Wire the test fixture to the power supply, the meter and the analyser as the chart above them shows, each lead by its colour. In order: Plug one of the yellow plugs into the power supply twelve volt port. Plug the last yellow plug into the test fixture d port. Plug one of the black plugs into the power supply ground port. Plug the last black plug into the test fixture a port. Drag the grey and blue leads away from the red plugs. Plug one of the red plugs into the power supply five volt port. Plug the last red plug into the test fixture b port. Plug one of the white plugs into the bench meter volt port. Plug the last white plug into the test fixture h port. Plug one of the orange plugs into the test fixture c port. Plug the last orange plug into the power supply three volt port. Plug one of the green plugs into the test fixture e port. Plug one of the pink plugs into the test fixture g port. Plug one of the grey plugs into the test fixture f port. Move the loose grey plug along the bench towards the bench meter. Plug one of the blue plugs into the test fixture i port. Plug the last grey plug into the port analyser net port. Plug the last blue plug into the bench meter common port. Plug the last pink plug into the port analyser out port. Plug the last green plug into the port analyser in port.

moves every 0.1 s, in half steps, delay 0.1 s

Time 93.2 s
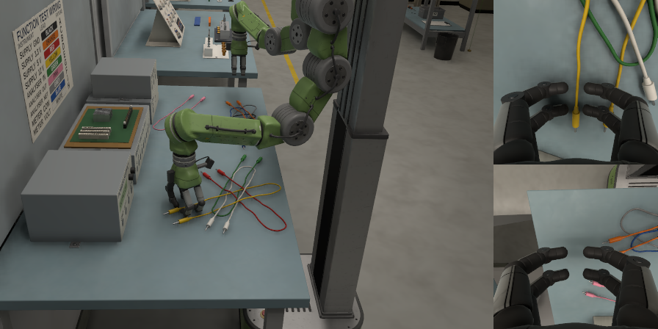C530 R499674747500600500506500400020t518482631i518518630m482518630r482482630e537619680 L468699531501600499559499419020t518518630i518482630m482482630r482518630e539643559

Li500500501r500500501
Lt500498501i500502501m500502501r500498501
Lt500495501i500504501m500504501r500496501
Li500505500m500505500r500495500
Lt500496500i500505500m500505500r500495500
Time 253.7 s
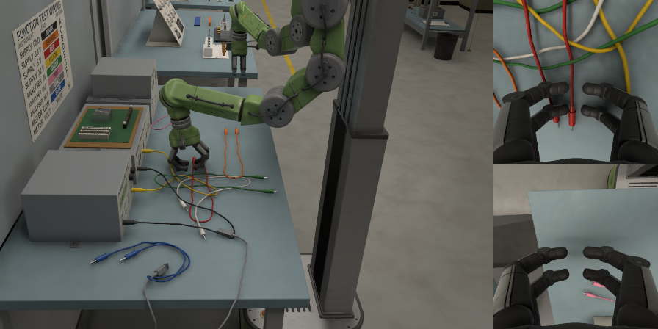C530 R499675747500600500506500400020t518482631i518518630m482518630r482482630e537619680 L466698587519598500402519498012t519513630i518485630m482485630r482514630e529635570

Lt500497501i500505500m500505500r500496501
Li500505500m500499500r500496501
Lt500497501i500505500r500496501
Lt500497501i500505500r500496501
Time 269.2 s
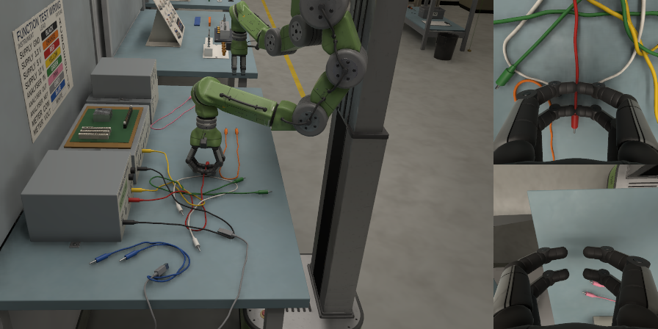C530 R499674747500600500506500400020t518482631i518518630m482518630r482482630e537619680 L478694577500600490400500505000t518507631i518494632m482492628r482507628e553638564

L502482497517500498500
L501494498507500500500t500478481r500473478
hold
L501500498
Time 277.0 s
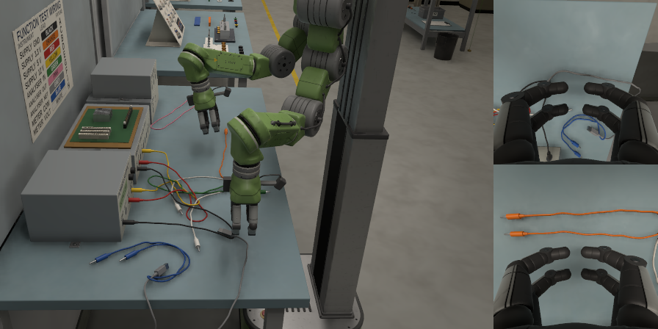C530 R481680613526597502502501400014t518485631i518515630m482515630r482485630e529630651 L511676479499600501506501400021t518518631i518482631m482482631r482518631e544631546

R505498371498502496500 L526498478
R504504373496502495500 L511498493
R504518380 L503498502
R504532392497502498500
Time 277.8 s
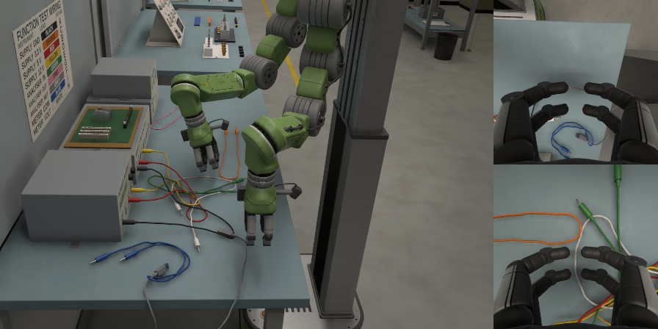C530 R483689573530595501501501400014t518485631i518515630m482515630r482485630e516631630 L515676475500600501506501400021t518518631i518482631m482482631r482518631e544630544

hold
hold
hold
hold
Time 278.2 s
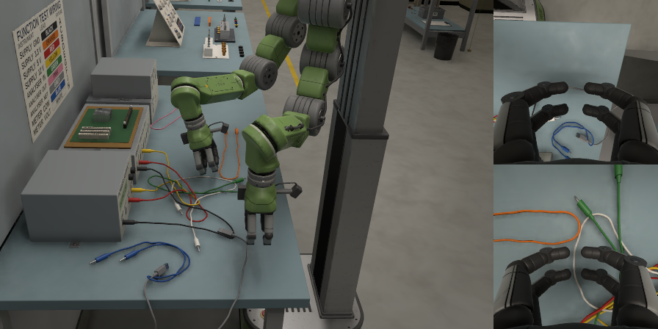C530 R483690573530595500501500400014t518485631i518515630m482515630r482485630e516631630 L515676475500600501506501400021t518518631i518482631m482482631r482518631e544630544

R501498503
R500498504 L501498505
hold
hold
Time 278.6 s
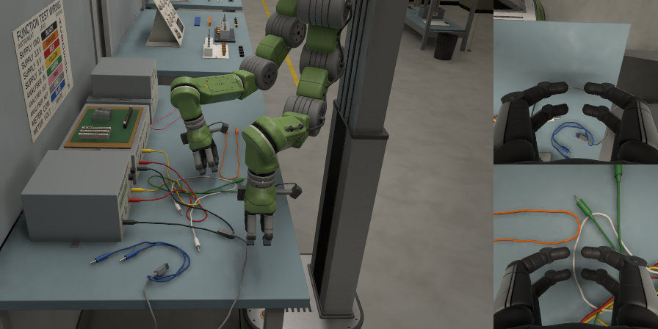C530 R482690573530595500501500400014t518485631i518515630m482515630r482485630e516632630 L515676475500600501506501400021t518518631i518482631m482482631r482518631e544630545

hold
hold
R502516504 L502498501
R501532505
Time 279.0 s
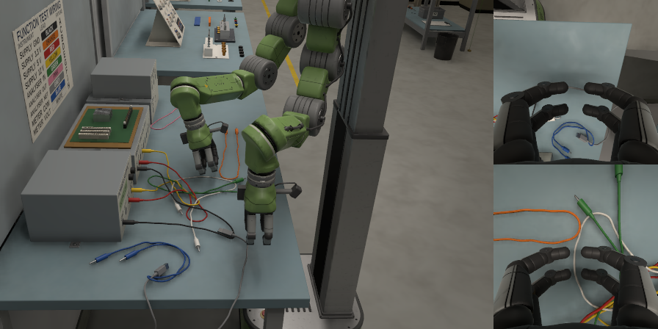C530 R482691573530595500501500400014t518485631i518515630m482515630r482485630e516632630 L515676475500600501506501400021t518518631i518482631m482482631r482518631e544630545

R501540505
R502534504
R502520504
hold
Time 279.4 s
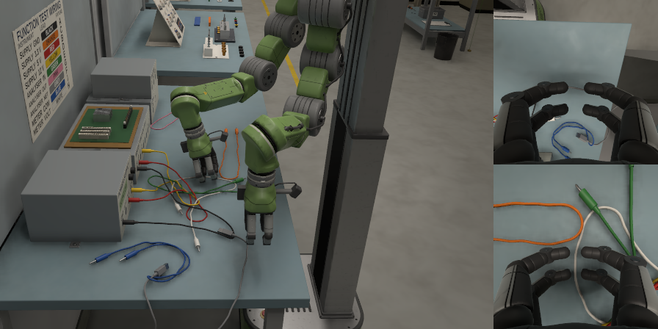C530 R482697573530595500500500400014t518485631i518515630m482514629r482485629e516632630 L515676475500600501506501400021t518518631i518482631m482482631r482518631e544630545

R502506504
hold
Rt500504500i500497500m500499502r500501502
Rt500506500i500495500m500497501r500503501
Rm500496501
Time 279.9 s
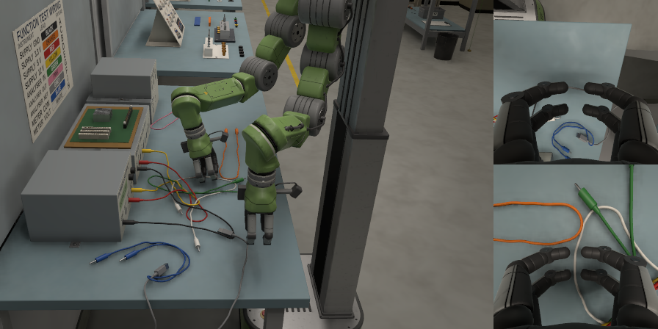C530 R482697573529596500500499400013t518486631i518515630m482514629r482485629e516633630 L515676475500600501506501400021t518518631i518482631m482482631r482518631e544630544

Rt500504500i500495500m500496501r500504501
Rt500503500i500495500m500497501
Rt500503500i500495500m500497501r500503501
Rt500504500i500495500m500497501r500503501
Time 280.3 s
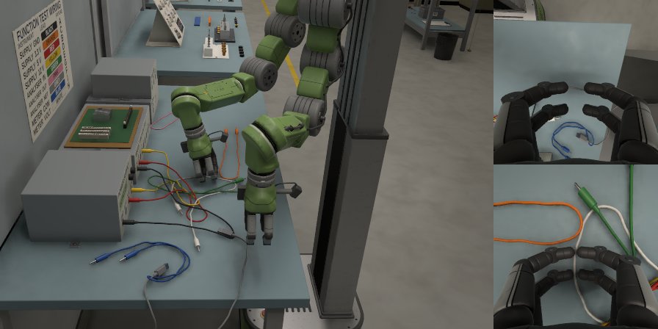C530 R482697573529596500500499400001t518492631i518509631m482510629r482489629e516633630 L515676475500600501506501400021t518518631i518482631m482482631r482518631e544630544

Rm500497502r500503502
Rt500505500i500494500m500497502r500503502
Rt500505499m500497501r500503501
Rt500506499i500493499m500496501r500504501
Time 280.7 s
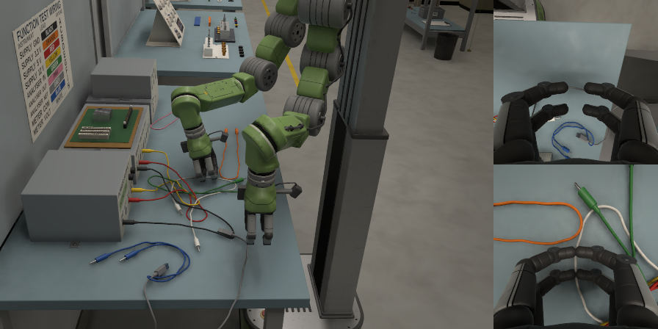C530 R482697573529596500500499400000t518494632i518507633m482507630r482492630e516633630 L515676475500600501506501400021t518518631i518482631m482482631r482518631e544630544

Rm500495501
Rm500498500r500502500
Rt500509493i500486491m500491495r500509495
R503506506t500516486i500476480m500481486r500519486
R503494515t500522479i500467469m500472476r500528477
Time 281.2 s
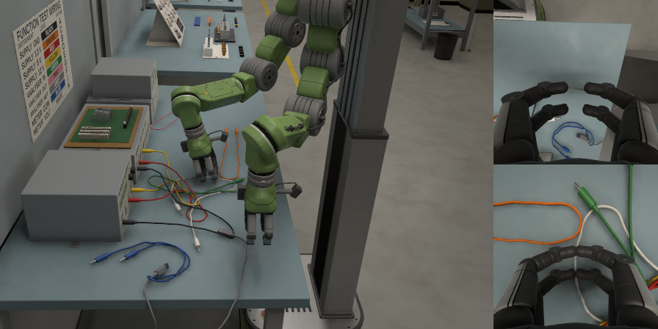C530 R482697573529596500500499400000t518496633i518506634m482506631r482492630e516633630 L515676475500600501506501400021t518518631i518482631m482482631r482518631e544630544

R500482528t500523478i500466466m500470473r500530473
R496474546i500466467
R494476566t500522480i500466468
R493486581
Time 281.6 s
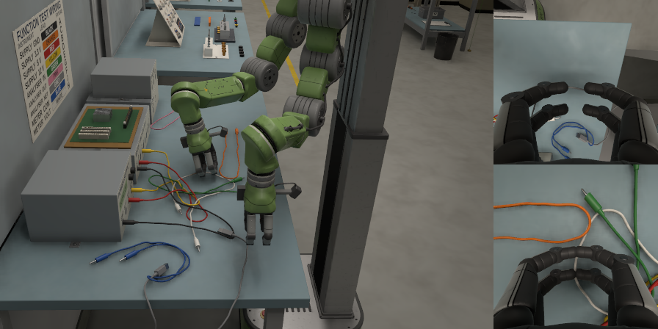C530 R481694580529596500500499400000t518497631i518506632m482506631r482492630e519635636 L515676475500600501506501400021t518518631i518482631m482482631r482518631e544630545

R491494589
R491498592
R492498595
R495498594
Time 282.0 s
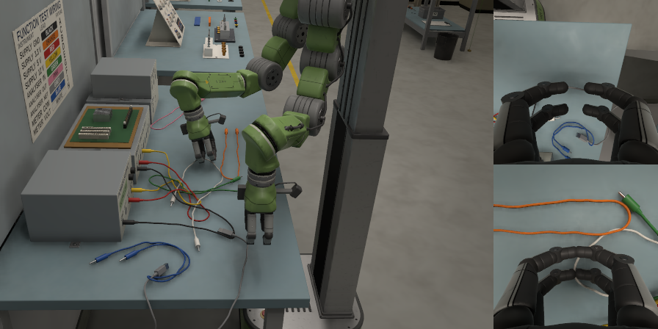C530 R479692598530596499500499400000t518497632i518506632m482506631r482493630e523637646 L515676475500600501506501400021t518518631i518482631m482482631r482518631e544630544

R496500595
R497500593
R496500595
R495500594
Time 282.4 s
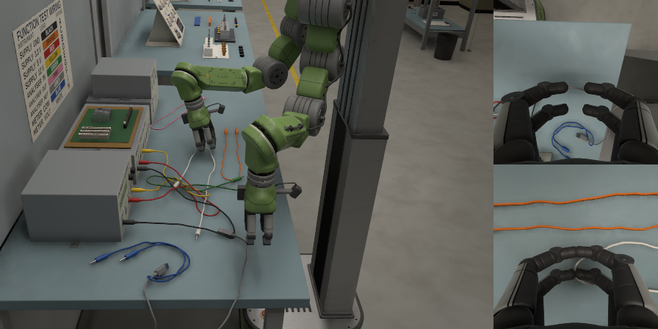C530 R478692617529596499500499400000t518497632i518506632m482506631r482493630e529638654 L515676475500600501506501400021t518518631i518482631m482482631r482518631e544630544

R496500592r500530473
R496500579
R500500560
R501500535
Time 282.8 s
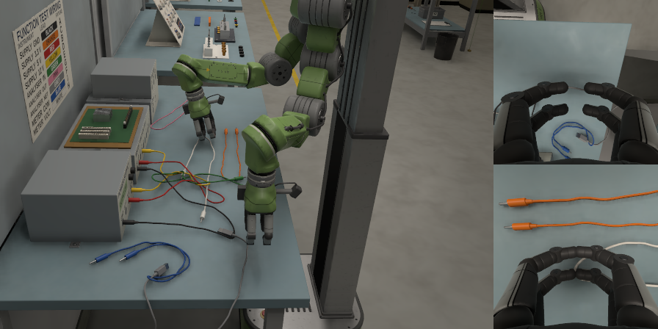C530 R477692634530595499500499400000t518497632i518506632m482507631r482493630e532637658 L515676475500600501506501400021t518518631i518482631m482482631r482518631e544630544

hold
Re496478500
hold
hold
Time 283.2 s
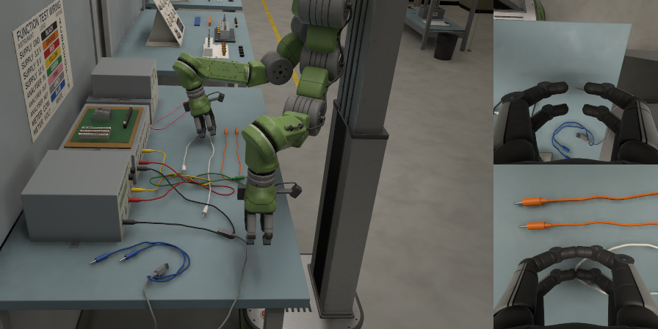C530 R477692637530595500501500400000t518497632i518506632m482506631r482493630e532636659 L515676475500600501506501400021t518518631i518482631m482482631r482518631e544630544

hold
hold
hold
hold
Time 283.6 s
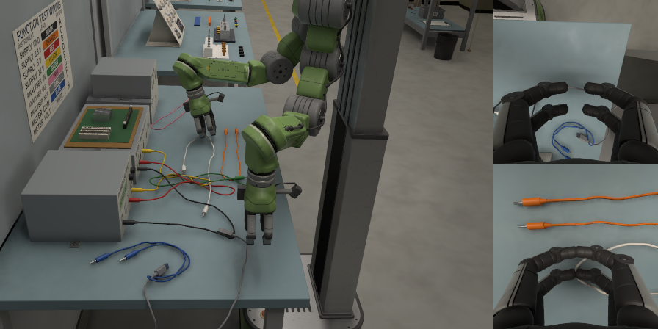C530 R477692637530595500501500400000t518497632i518506632m482506631r482493630e532636659 L515676475500600501506501400021t518518631i518482631m482482631r482518631e544630544

hold
hold
hold
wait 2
R500500523
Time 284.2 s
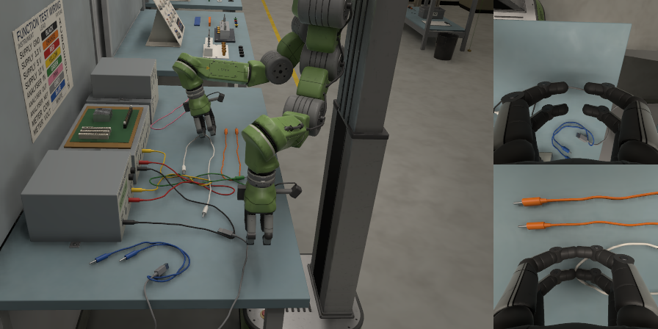C530 R477692637530595500501500400000t518497632i518506632m482506631r482493630e532636659 L515676475500600501506501400021t518518631i518482631m482482631r482518631e544630544

R500500548
R498502572
R499502587
R498502596
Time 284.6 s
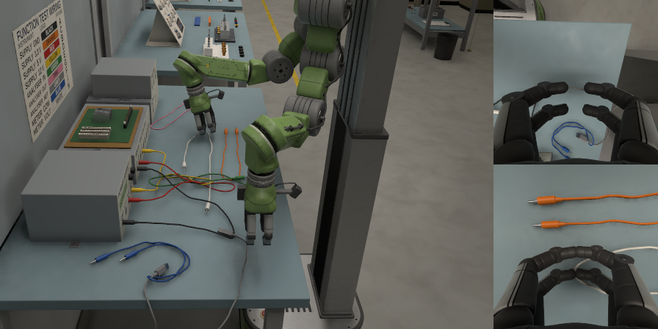C530 R476693648530595499500499400000t518497632i518506632m482506631r482493630e534635661 L515676475500600501506501400021t518518631i518482631m482482631r482518631e544630544

R500502597
R499502594
R503502592
R509502593
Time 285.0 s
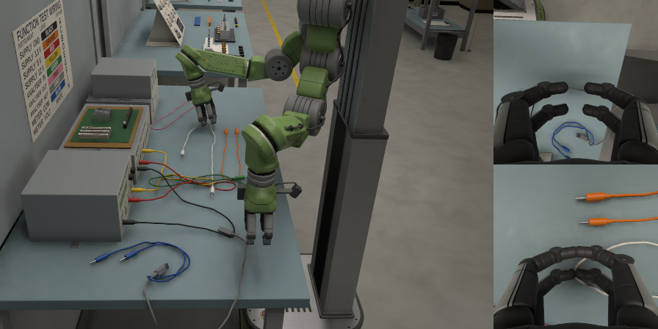C530 R476693667530595499500499400000t518497632i518506632m482506631r482493630e534634664 L515676475500600501506501400021t518518631i518482631m482482631r482518631e544630544

R513504595
R515504594
R515504594
R515504594
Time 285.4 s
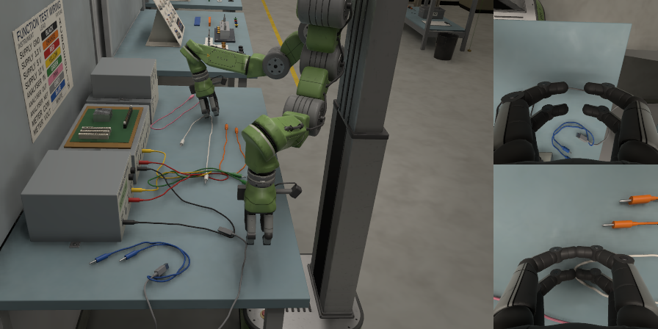C530 R478694687530595499500499400000t518497632i518506632m482506631r482493630e534634667 L515676475500600501506501400021t518518631i518482631m482482631r482518631e544630544

R516504590
R514504577
R510502559
R506500533
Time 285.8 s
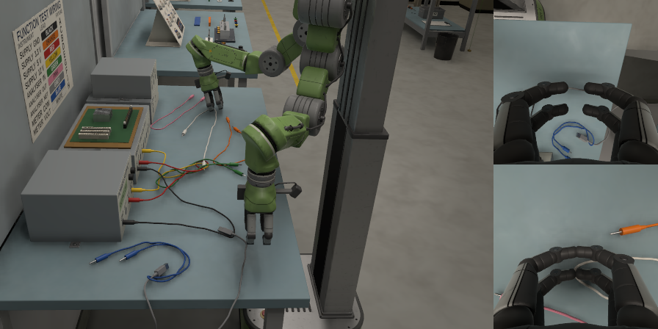C530 R481695704530595499500499400000t518497632i518506632m482506631r482493630e531633671 L515676475500600501506501400021t518518631i518482631m482482631r482518631e544630544

hold
hold
hold
hold
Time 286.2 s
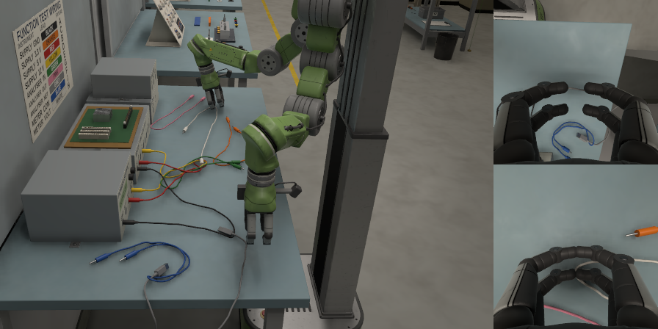C530 R481695707530595500501500400000t518497632i518506632m482506631r482493630e531633671 L515676475500600501506501400021t518518631i518482631m482482631r482518631e544630544

R502500501
hold
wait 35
R507498520
R513498542
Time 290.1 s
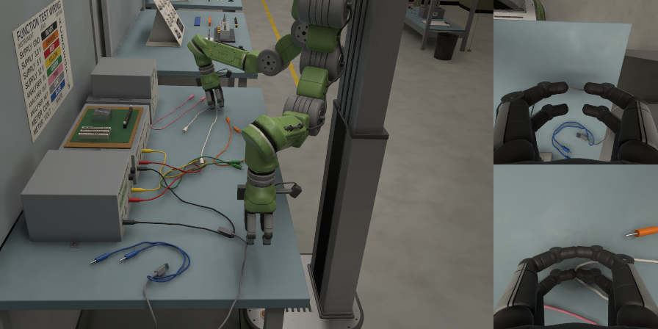C530 R481695707530595500501500400000t518497632i518506632m482506631r482493630e531633671 L515676475500600501506501400021t518518631i518482631m482482631r482518631e544630544

R518498566
R522500579
R524498587
R523498585
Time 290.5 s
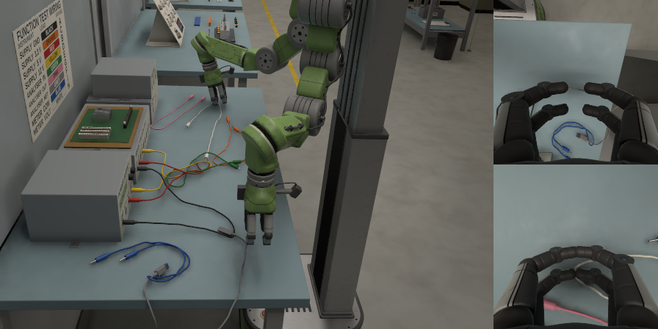C530 R485695721530596499500499400000t518497632i518506632m482506631r482493630e528632677 L515676475500600501506501400021t518518631i518482631m482482631r482518631e544630544

R519496571
R515498555
R510498531
hold
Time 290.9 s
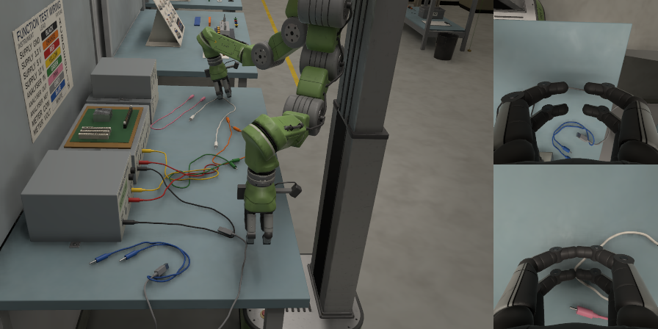C530 R488695734530595499500499400000t518497632i518506632m482506631r482493630e526631682 L515676475500600501506501400021t518518631i518482631m482482631r482518631e544630544

hold
hold
hold
hold
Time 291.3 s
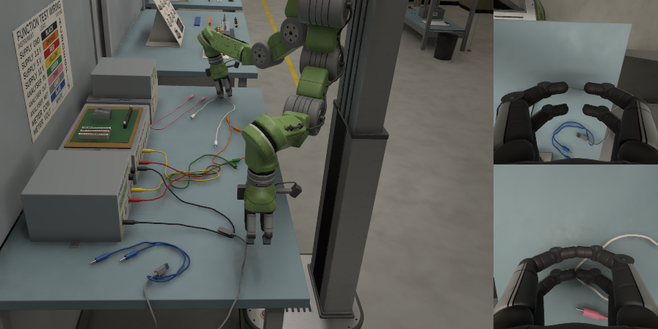C530 R488694735530595500501500400000t518497632i518506632m482506631r482493630e526631682 L515676475500600501506501400021t518518631i518482631m482482631r482518631e544630544

R503500499
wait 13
Rt500516485i500473476m500476480r500524480
Rt500501494i500491491m500493493r500508493
Rt500489498i500508497m500507499r500494499
Rt500488500i500511499m500510500r500491500
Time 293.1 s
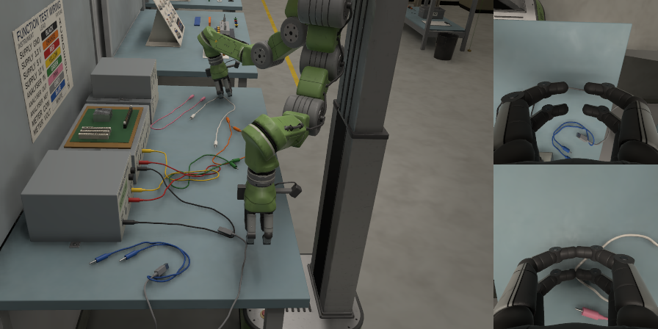C530 R488695735530595500501500400000t518494630i518505631m482507630r482493630e526631682 L515676475500600501506501400021t518518631i518482631m482482631r482518631e544630544

Rm500511501r500489501
Rt500496501m500506501r500494501
hold
R503498499
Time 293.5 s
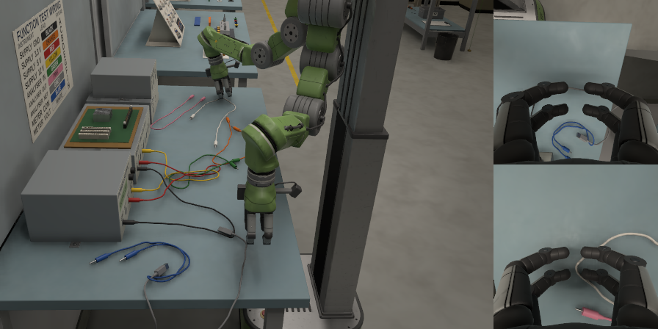C530 R488695735530595500501500400016t518484631i518515630m482517630r482483630e526631682 L515676475500600501506501400021t518518631i518482631m482482631r482518631e544630544

R503482499r500501500
R502462501
R502452501
R503454499
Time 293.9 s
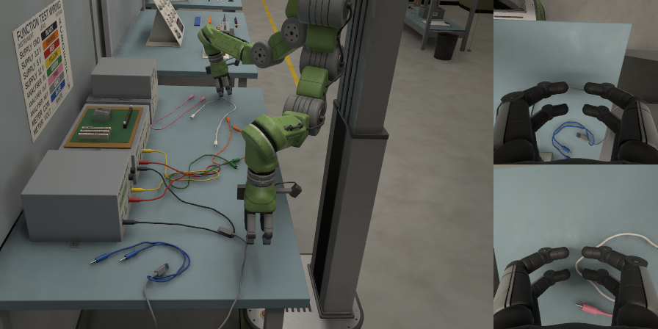C530 R488690735529596500501500400016t518484630i518516630m482517630r482484630e526629682 L515676475500600501506501400021t518518631i518482631m482482631r482518631e544630544

R503470499
hold
R502498501
hold
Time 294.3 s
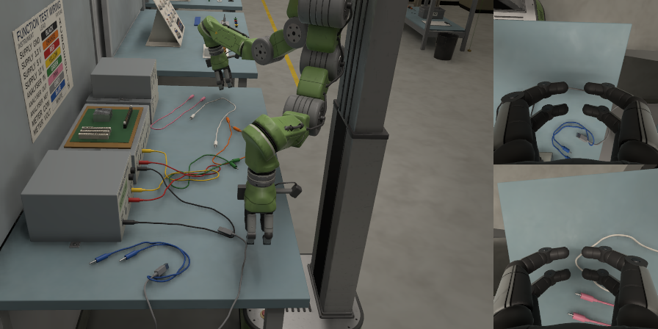C530 R489685734530596500501500400016t518484630i518516630m482517630r482484630e526628682 L515676475500600501506501400021t518518631i518482631m482482631r482518631e544630544

R500498500500498500500t500498500i500502500m500501500r500498500
R494490487501488503500
R486478471499474506500
R472470445499452511500m500501500
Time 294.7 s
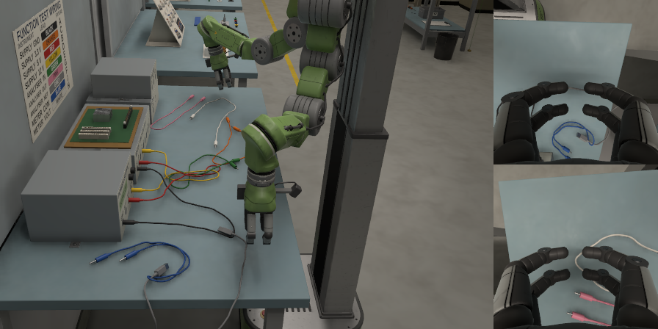C530 R487683733528596502506500400019t518482631i518517630m482517630r482483630e527627680 L515676475500600501506501400021t518518631i518482631m482482631r482518631e544630544

R456466424497432514500
R448474410493418517500
R443486407488414516500
R439502405487412515500
